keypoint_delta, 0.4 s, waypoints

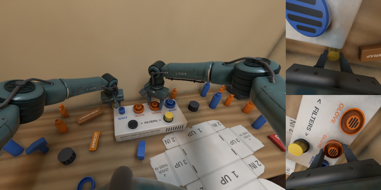R 63 464 456, 1 100 0, -83 1 56, 57. L -162 515 504, -5 97 25, -98 0 -20, 37. Base. Head -8 41. Camera 541, 0 65 76, 100 0 0

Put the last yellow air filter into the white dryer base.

R500501500514500490487501509 L500498500505501501496501499 B500500500
